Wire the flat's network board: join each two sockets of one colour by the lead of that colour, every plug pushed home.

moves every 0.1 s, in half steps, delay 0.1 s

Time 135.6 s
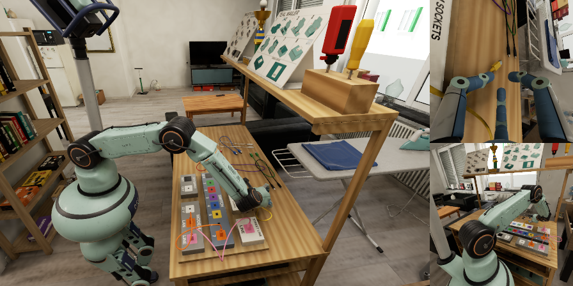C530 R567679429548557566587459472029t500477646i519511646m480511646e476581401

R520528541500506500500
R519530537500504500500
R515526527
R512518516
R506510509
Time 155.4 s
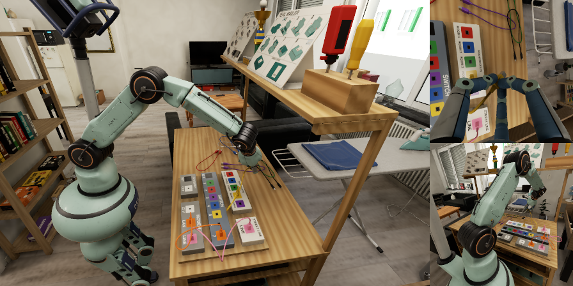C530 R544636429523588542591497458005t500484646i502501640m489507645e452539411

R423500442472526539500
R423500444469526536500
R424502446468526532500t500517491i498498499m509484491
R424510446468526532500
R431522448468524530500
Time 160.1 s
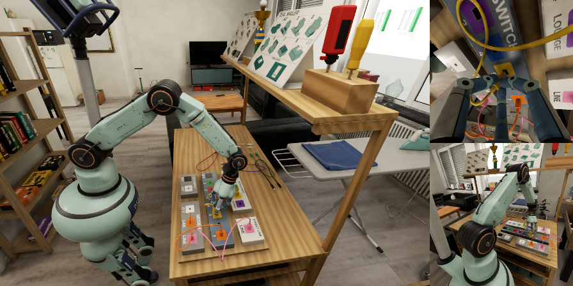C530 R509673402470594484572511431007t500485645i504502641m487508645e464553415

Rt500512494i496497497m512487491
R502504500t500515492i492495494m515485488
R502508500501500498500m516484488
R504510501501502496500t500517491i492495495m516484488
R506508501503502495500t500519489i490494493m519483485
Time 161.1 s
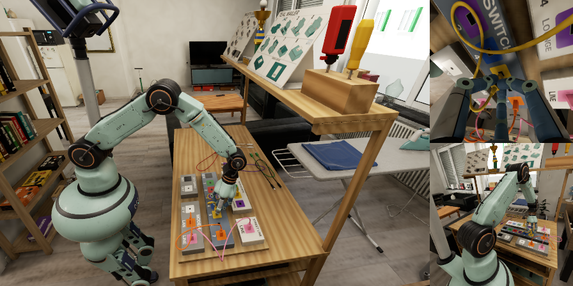C530 R511674403475596487570509430003t500485645i501500639m489507644e464553414

hold
Ri491494493m521480482
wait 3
R503510497
R503512497i491494494m520479482
R503512497
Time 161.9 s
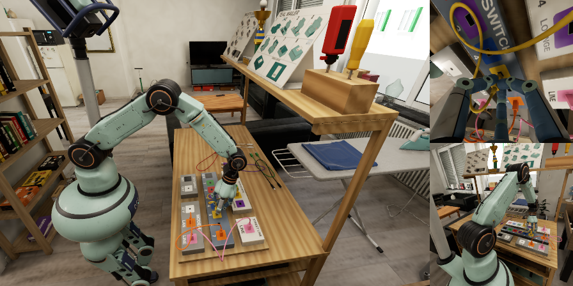C530 R511674403475596487570509429003t500485645i501500639m489507644e464553414

Ri492495494
hold
R501512498
Ri493496495
hold
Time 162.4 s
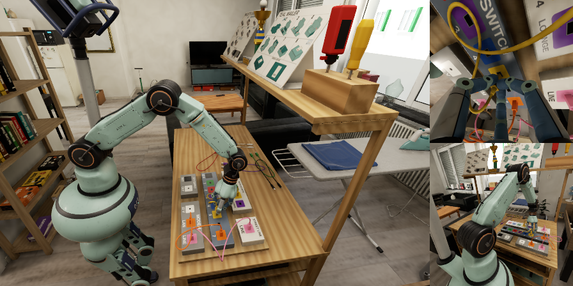C530 R512674403475596487570509429003t500485645i500499639m488506644e464553414

hold
R501498498t500521487i497497498m518480485
R499494496t500520488i499499499m516481486
R495488497t500519489i500499500m515481487
R491480498t500513493i506502504m509486493
R489480498i507503504m508487493
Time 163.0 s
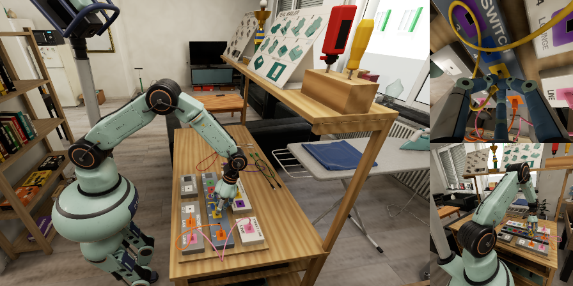C530 R511672402475596487570509430004t500485645i501500639m488507645e462551414

R489488498t500512494m508487494
R494492499t500508497i501502500m504493497
Rt500507497
hold
R500500500
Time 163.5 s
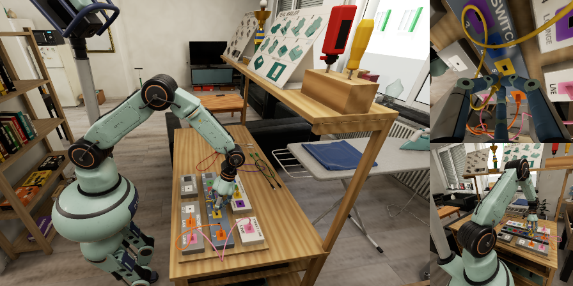C530 R509669402475596487570508430009t500485645i506503642m486508646e461549414

hold
hold
R500502500501500498500
R500504502503504493500
R502504501502506491500
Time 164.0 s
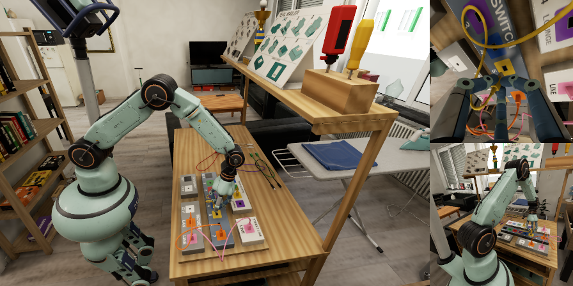C530 R510670402477597488570508429009t500486645i506503642m486508646e460548414

R502506501502506491500
R502506501503504493500
R502506501503504495500
R500506502t500506497m506493496
R500506502501500498500
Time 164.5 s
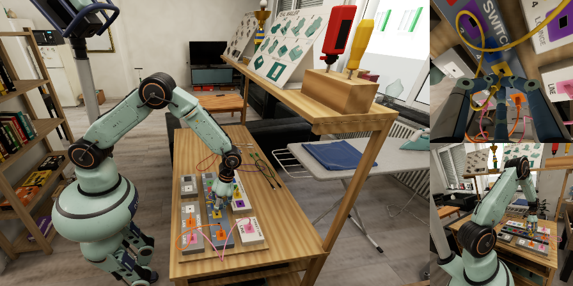C530 R510671403482598491567505426009t500486645i506503642m486508646e460547413

R500506500
R500508500
R500510500
R500508500
R500506500
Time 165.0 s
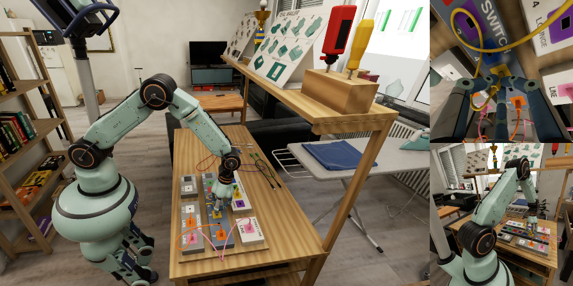C530 R510673403483598491567505426009t500486645i506503642m486508646e460548413

R500506500
R500506500
R500508500
R498508500t500508496i498499499m508491495
R500500500t500509495i496498498m509490494
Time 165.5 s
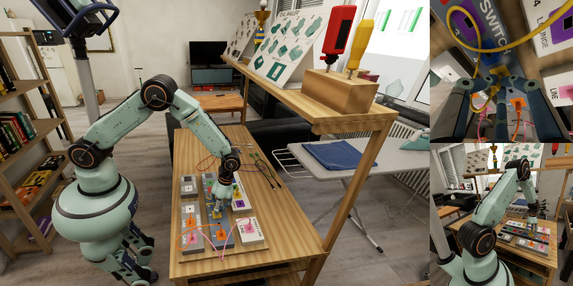C530 R510674403483598491567505426008t500486645i506503642m487508645e461549413

Rt500510495i496498497m510489493
hold
R500500500
Ri499500500
hold
Rt500508497i502501502m507490496
R502504500t500510495i500500501m510488493
R502508501t500513493i496497497m513486490
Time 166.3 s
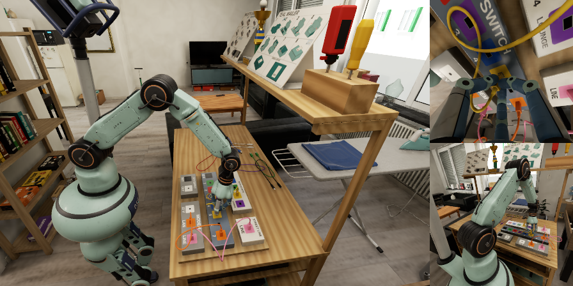C530 R510674403483598491567505426006t500486645i503502640m487508645e461549413

R504510501t500511494i498498498m511488492
R506508501t500512493i496498497m513485490
R508508500t500514492i494497495m516483488
R506506501t500517491i491495494m518482486
R506504501t500519489i490494492m521481483
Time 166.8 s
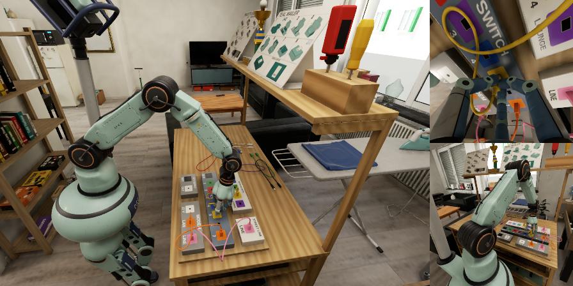C530 R512675403483598491567505426004t500486644i501501639m488508645e462550413

R504506501t500521487i488493490m523479480
R504506501
R502506501
R502506500i489494491
hold
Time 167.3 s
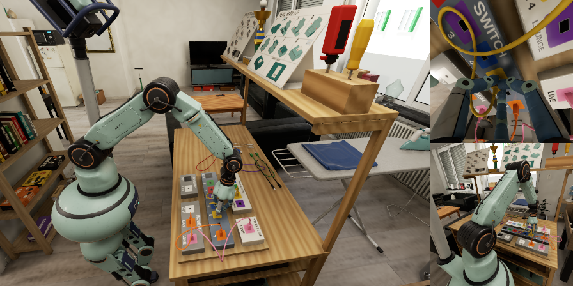C530 R512676403482598491567505426003t500487644i500500639m488508645e462551413

hold
hold
R502508500t500523485i487492488m526478476
R502512500t500524485i486492488m527477476
R502514500m527477475
hold
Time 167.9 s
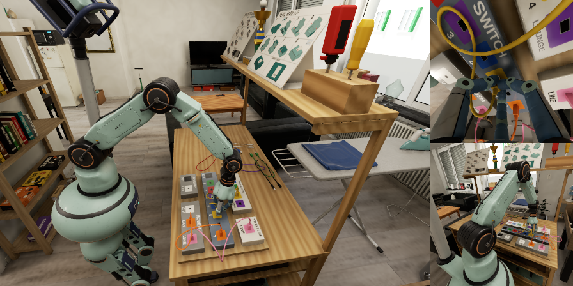C530 R512676403483598491567505426002t500487644i500500638m488508644e463551413

R500514500
hold
R500514500
R502512500
R502512500i487493489
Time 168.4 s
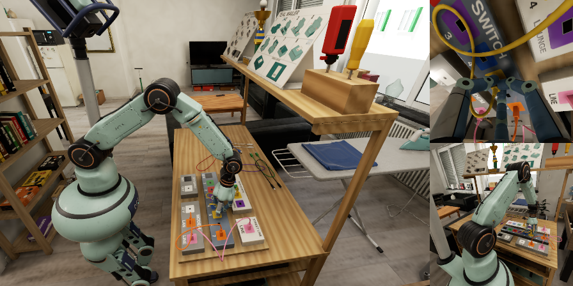C530 R512677403483598491567505426003t500487644i500500638m488508644e463552413

R502514500
hold
R502516500
Rt500522486i485491486m529483477
hold
hold
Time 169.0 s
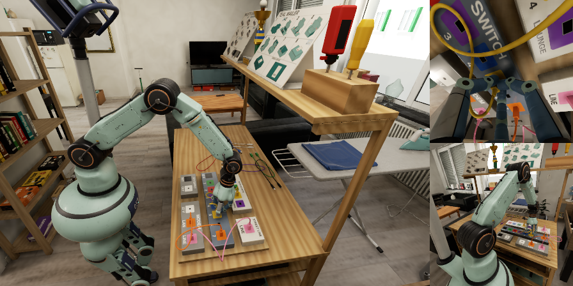C530 R512678404483598491567505426001t500488643i498499636m495509642e463552413

hold
Rt500521488i488493491m520481481
Ri491494494
Rt500496504i519510514m491497506
Rt500498504
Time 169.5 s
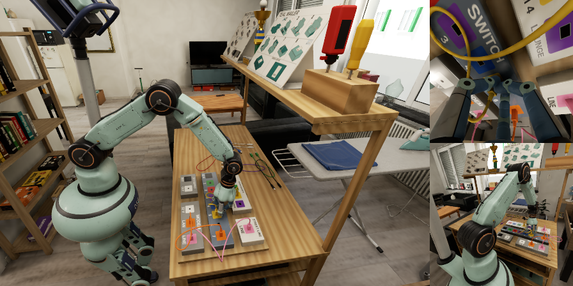C530 R513678404483598492567505426001t500489644i494497634m499509642e464553413

Rt500499501i513507510m494495502
R500502500500500500500t500508497i502501504m508491494
R498506499t500504498i504502504m506493496
R495508497t500496500i513507507m496498499
R493508497t500490501i521511508m489503501
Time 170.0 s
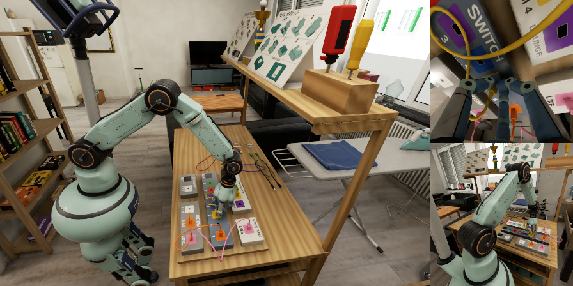C530 R513678403484598492567505426001t500488645i499500639m494510645e463552413

Rt500488502i521512508m488503502
Rt500487503m488503502
Rt500489502i512507504m490501501
Rt500491502i512507504m495500500
Ri513508505m499499500
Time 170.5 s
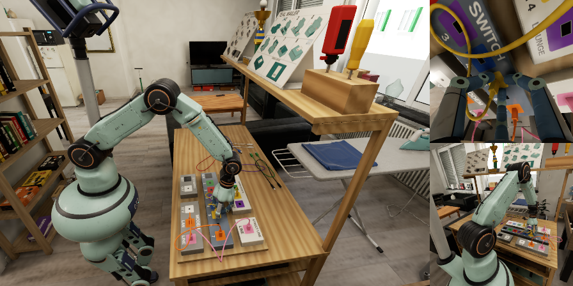C530 R512678403483598492567505426026t500476646i513507643m479512647e463552413

R500506502t500496501i510506504m502499499
R500504502t500508497i496498499m512493495
R500496500t500518492i485491492m522488488
R500484500t500526487i475486483m529484480
R500464500t500495504i510506505m492504504
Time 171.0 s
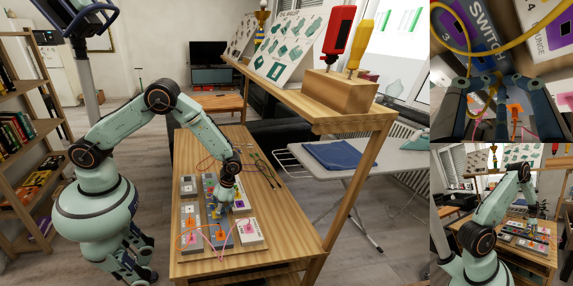C530 R512677403483598492567505426000t500488641i504501638m494504639e462551413

R498450500t500487507
R498438499t500488506
R498430500
R500428500
R500430500
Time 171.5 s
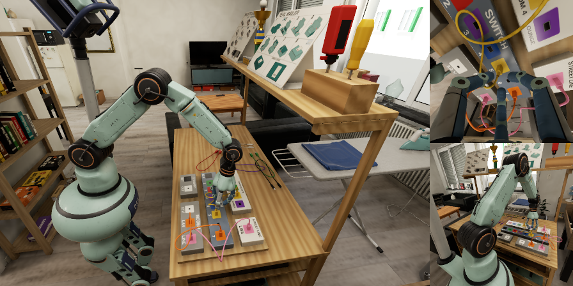C530 R512660403484598492567505426029t500477647i519511647m480512647e455542413

R500432500
R500438500
R500448500
R500458500
R500470500
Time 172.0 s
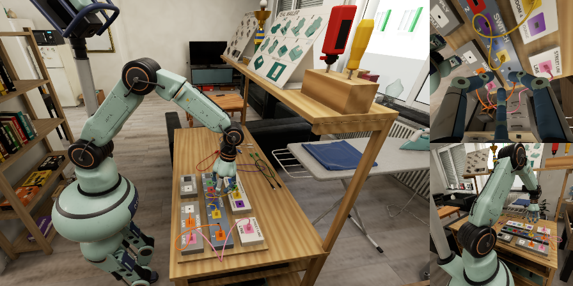C530 R512644403484598492567505426030t500477647i519511647m480512647e448535414

R500482500
R500492500
hold
hold
R498498519503504495500t500496500i504502500m497502500
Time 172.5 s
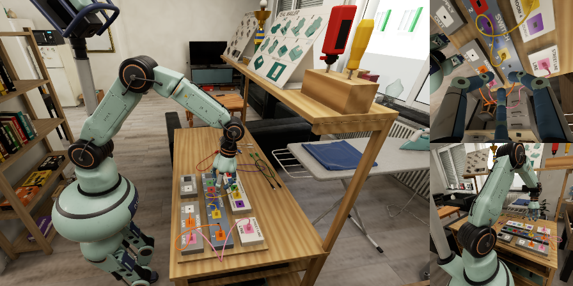C530 R512642403483598492567505426030t500477647i519511647m480512647e447535414

R497498540507508488500t500484500i514508500m486508500
R493498559514516480500t500483500i516509500m485509500
R491498568520524473500
R490500572523534468500
R491504576525540467500
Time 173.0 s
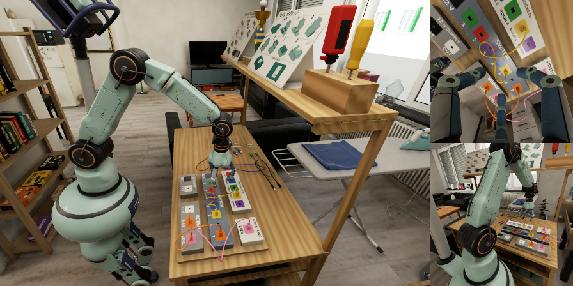C530 R511641419503600507553504415065t500459647i535520647m465520647e437527417

R492522574524544472500
R493542565521546477500
R496566544515540486500
R497580523510530498500
R500578510503516505500
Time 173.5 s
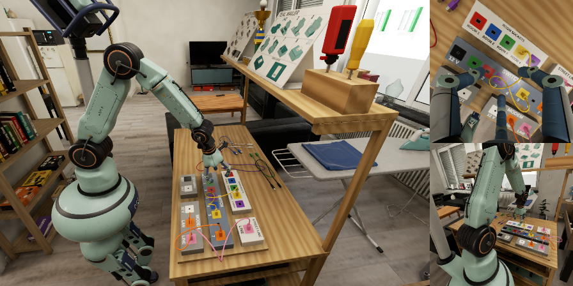C530 R510654434524596517520512403066t500459647i536521647m464521647e438528420

R501564504500504508500
R500548502499500506500
R500532502501500504500
R498518500
R500508500
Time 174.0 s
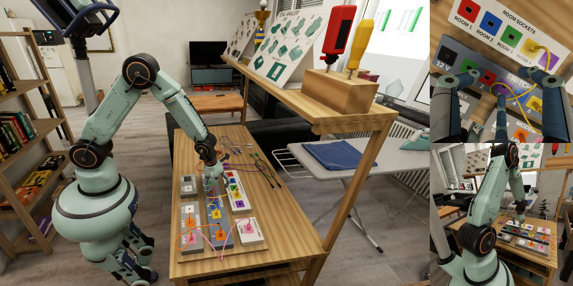C530 R510666435520597516518513402066t500459647i536521647m464521647e446534421

R500504500
hold
hold
hold
R500506500
R498512500
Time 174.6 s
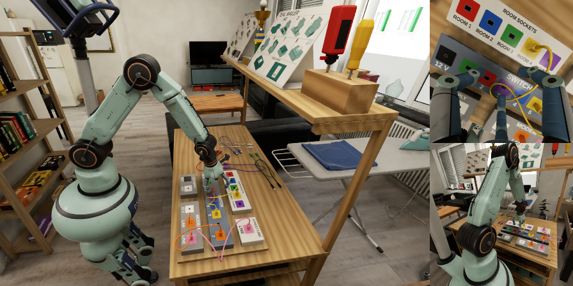C530 R510667435520597517518513402066t500459647i536521647m464521647e447534421

R498518499
R498522499
R498526499
R494528499
R483518498
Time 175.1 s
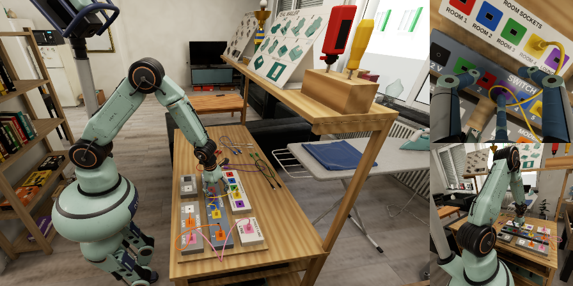C530 R509674435520597516518513402066t500459647i536521647m464521647e451538421

R470506497
R464502494
R462506495
R466514496
R471518499
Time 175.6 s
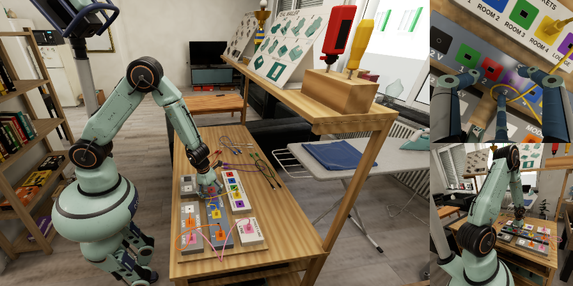C530 R500675433520597516518513402064t500459647i536521647m468521646e449536421

R471518499m496500501
R471514501m490501502
R475510500m486502503
R481504498m491501501
R485502497m492501501
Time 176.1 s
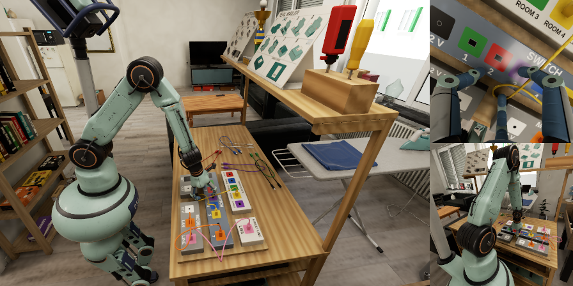C530 R493678433520597516518513402065t500459647i536521647m466521647e449536421

R487500499m492501501
R494498501
R500496502m493501500
R506486501
R508472500
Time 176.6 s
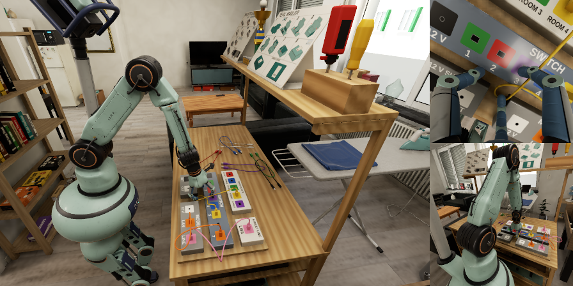C530 R493677433520597516518513402068t500459647i536521647m463521647e447535421

R506454501m495500500
R504438501m497500500
R502424500m499500500
R500416500m501500500
R498420499m504500500
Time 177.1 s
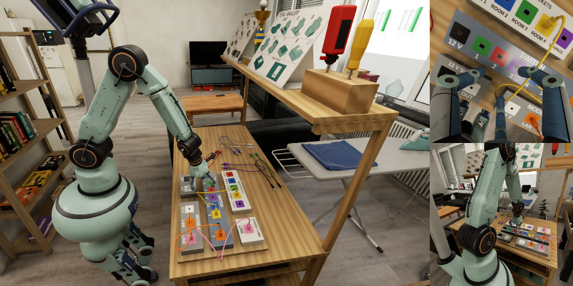C530 R494659433520597517518513402069t500459647i536521647m459521647e433525420

R498430500m505500500
R502448500
R502466500
R500484500
hold
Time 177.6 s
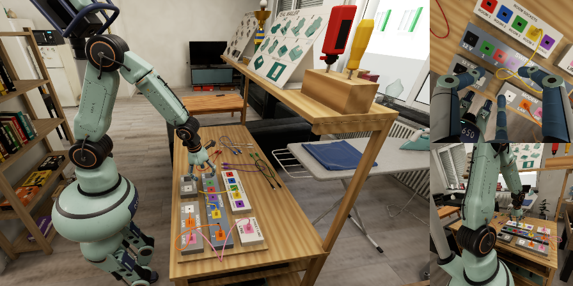C530 R494646433520597516518513402067t500459647i536521647m464521647e423520419

hold
hold
R500486500t500513500i489494500m510494500
R500474500
R500474500t500513500i489494500m511493500
R500482500i491495500m510494500
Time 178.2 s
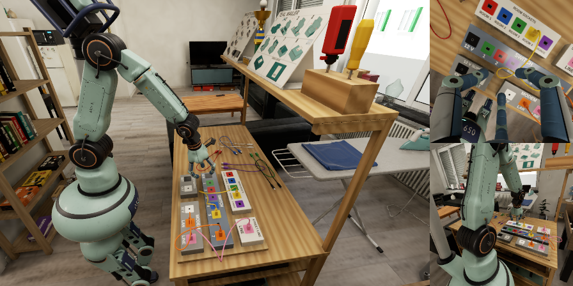C530 R494643433520597516518513402047t500470647i528516647m472516647e420519419

Rt500506500i495497500m505497500
Rt500502499i499499499m502499499
R502500500t500509497i491495496m509495496
Rt500501500i498499500m502499500
R500500500
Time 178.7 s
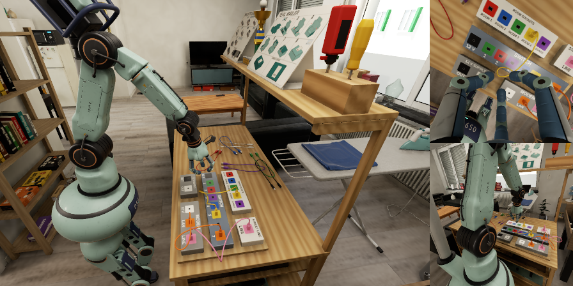C530 R494641433520597516518513402025t500480646i518511645m482511645e420518419

Rt500497501 B500501500
B500504500
B500507500
B500509500
B500511500
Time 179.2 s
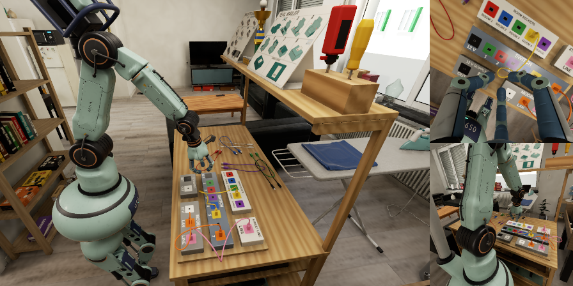C530 R493641435520597517518513402029t500477647i519511647m481511647e419518421

B500514500
B500517500
B500519500
B500521500
B500523500
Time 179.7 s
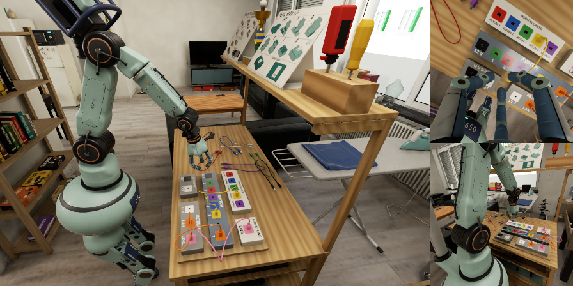C530 R492641443520597517518513402029t500477647i519511647m481511647e418518431

B500526500
B501528499
B501529499
B500531500
B500533500
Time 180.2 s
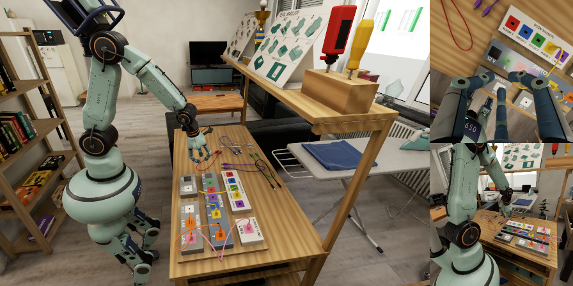C530 R490641458520597516517513402029t500477647i519511647m481511647e415518446

B500534500
B500535500
B500536500
B500538500
B500538500
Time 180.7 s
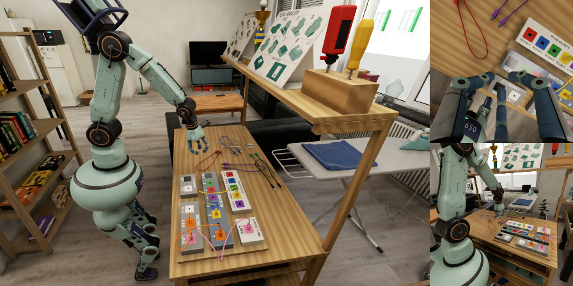C530 R487641476520597517517513402029t500477647i519511647m481511647e412518465

B500539500
B501539499
B501540499
B500540500
B500541500
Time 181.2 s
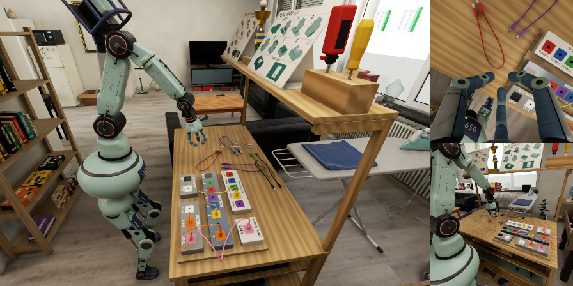C530 R484641497520597516517513402029t500477647i519511647m481511647e409518486

B500540500
B500540500
B500539500
B500538500
B500537500
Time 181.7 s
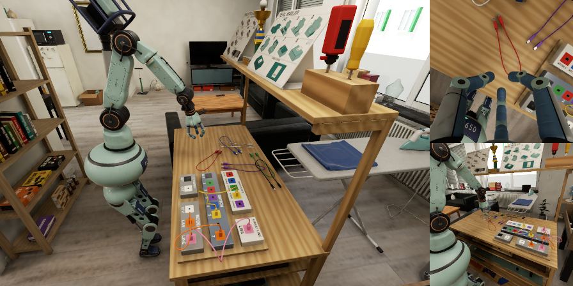C530 R480641519520597516517513402029t500477647i519511647m481511647e405518507

B500536500
B501535499
B501533499
B500532500
B500531500
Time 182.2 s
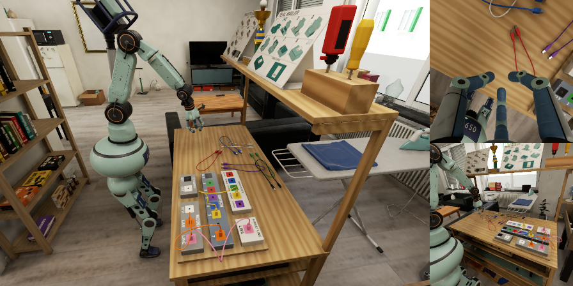C530 R477641539520597516517513402029t500477647i519511647m481511647e403518526

B500529500
B500527500
B500524500
B500522500
B500521500
